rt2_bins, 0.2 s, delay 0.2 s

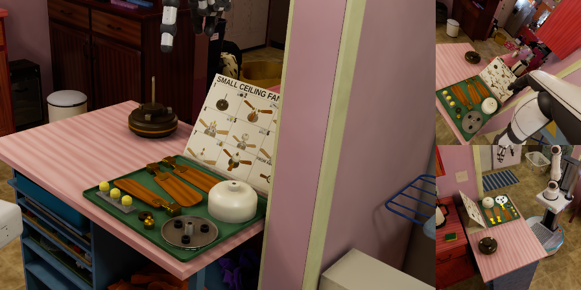R 346 -411 515, 0 0 -100, 100 0 0, 136, tips 21 -16 175, 34 149 177, 9 149 178, -14 57 93, -30 55 85. Base. Camera -593 -855 765, 85 33 -42, 39 -92 6

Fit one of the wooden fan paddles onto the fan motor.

0 129 129 128 128 128 128 0 128 128 128 128 128 128 128 128 128 128 128 128 128 128 128 161 163 128
